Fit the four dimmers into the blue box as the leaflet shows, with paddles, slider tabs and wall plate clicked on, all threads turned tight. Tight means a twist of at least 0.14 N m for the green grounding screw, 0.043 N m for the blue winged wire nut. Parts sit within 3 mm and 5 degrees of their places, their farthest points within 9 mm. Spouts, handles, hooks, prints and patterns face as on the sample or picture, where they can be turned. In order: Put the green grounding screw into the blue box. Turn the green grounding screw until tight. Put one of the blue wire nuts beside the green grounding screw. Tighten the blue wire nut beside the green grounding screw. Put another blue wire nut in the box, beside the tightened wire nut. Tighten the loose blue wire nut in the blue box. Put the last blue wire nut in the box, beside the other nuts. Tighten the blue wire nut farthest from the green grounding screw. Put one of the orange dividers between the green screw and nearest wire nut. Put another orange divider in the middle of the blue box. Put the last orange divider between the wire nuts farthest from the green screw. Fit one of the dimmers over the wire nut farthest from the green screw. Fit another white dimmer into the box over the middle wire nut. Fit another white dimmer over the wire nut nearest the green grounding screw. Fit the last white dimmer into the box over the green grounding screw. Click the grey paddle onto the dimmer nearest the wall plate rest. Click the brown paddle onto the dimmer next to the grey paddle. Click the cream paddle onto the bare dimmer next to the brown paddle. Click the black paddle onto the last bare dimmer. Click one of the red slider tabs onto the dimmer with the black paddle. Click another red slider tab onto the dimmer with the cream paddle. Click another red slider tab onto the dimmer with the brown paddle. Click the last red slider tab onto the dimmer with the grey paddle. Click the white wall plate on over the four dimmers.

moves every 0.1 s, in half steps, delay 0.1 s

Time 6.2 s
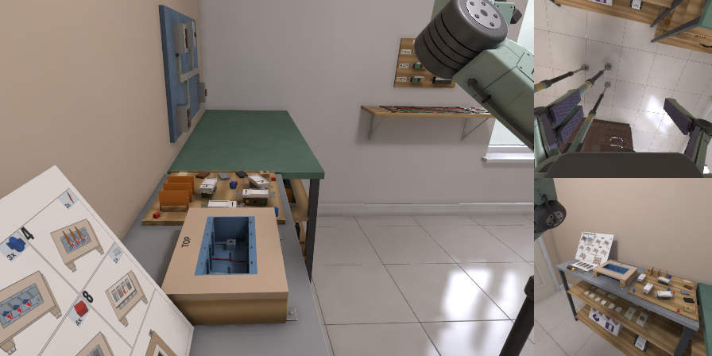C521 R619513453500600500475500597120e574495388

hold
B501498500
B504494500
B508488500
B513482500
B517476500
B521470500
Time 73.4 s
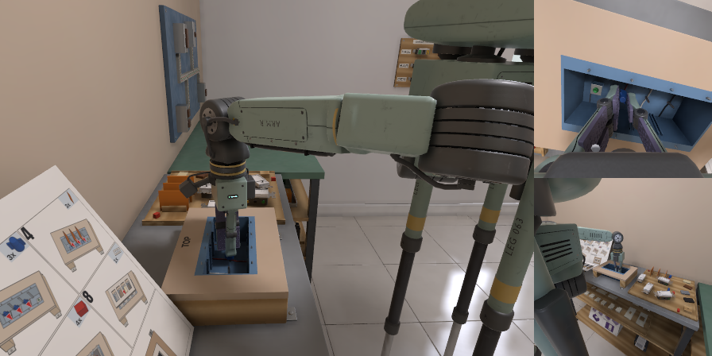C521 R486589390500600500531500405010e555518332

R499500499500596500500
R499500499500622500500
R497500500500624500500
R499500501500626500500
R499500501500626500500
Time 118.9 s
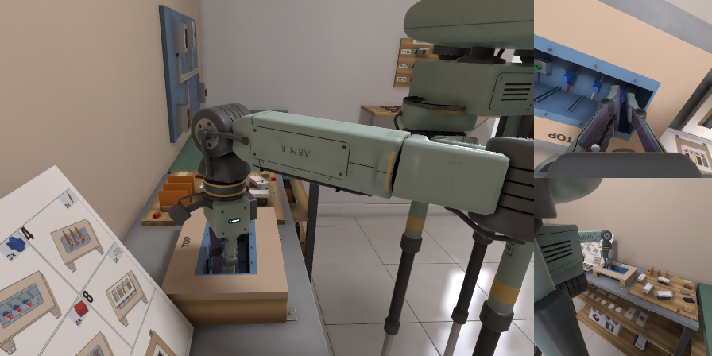C521 R487588367500600500520500402009e567532325

R500500500500628500500
R499500501500626500500e496530496
R499500501500626500500
R499502501500628500500
R499502501500622500500
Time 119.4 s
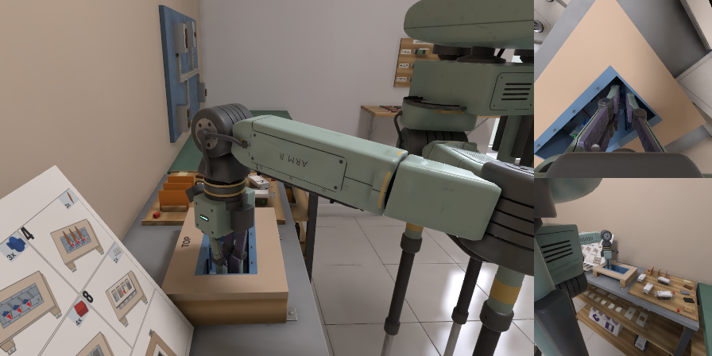C521 R487589367500600500421500439009e566538325

R500500500500580500500
R500500500500532500500
hold
hold
R500494500501450499509
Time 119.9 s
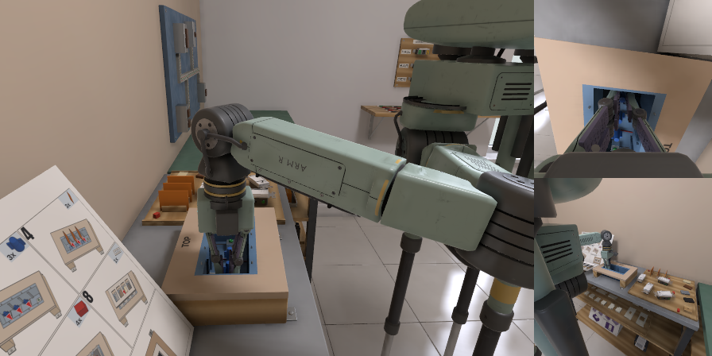C521 R487589367500600500402500481009e566540324

R501488501501400499500
R501490501500374500500
R500496500500374500500e504482501
R499500499500372500500
R499500499500374500500
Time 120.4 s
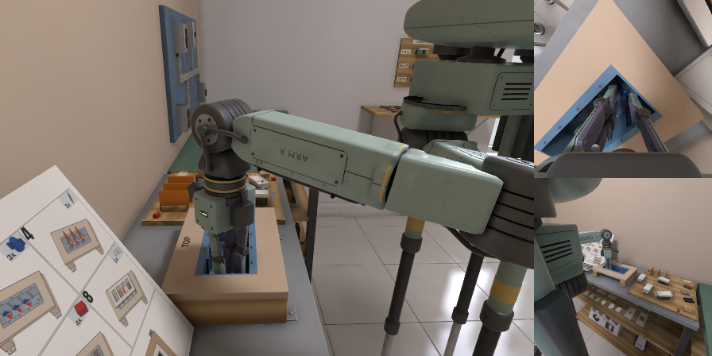C521 R487587367500600500453500412018e567534325

R501500499500372500500
R501500499500372500500
R500500500500372500500
R500498500500370500500
R500500500500374500500
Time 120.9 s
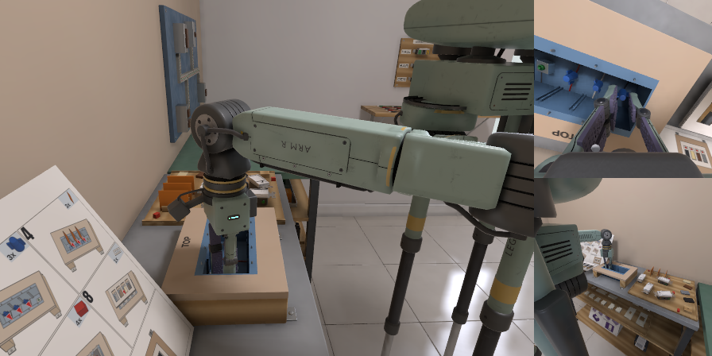C521 R487587367500600500550500413018e568528326

R500500500500372500500
R501506501500372500500e500474508
R500512500500390500495
R500510500500474500500
R501504499500562500490
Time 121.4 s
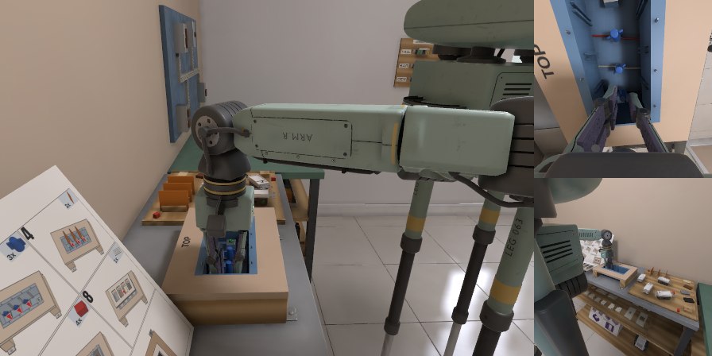C521 R487589367500600500600500508017e568520328

R503500500501616501500
R500500500500628500500
R500500500500628500500
R500500500500628500500
R500500500500626500500
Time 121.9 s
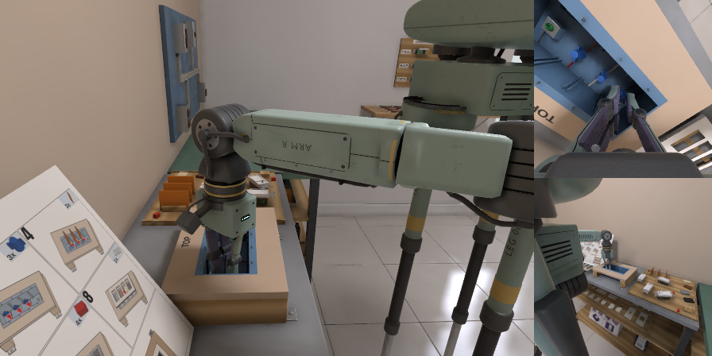C521 R487589367500600500560500420009e568528326

R500500500500626500500e494534494
R500500500500628500500
R499500501500628500500
R499500501500630500500
R499500501500628500500
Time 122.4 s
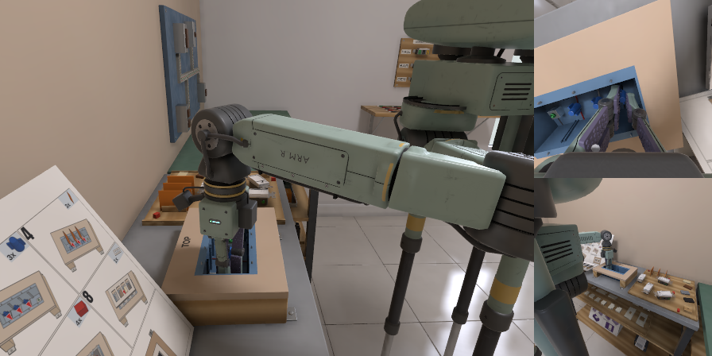C521 R487589367500600500455500411009e567535325

R499500501500628500500
R499500501500618500500
R500500500500576500500
R500500500500532500500
hold
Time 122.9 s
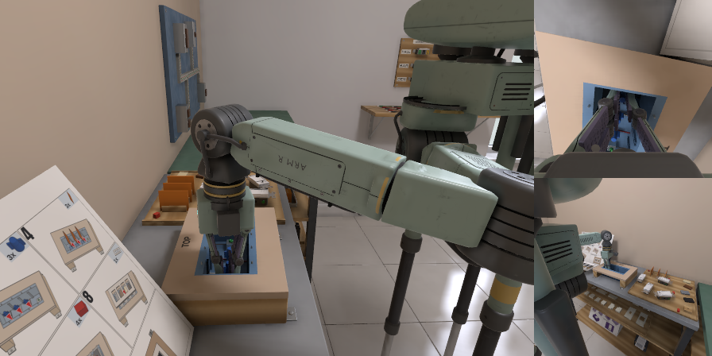C521 R487589367500600500402500479009e566539325

hold
R500494500500450500509
R501488501500400500500e501484501
R501488501500372500500
R500496500500374500500
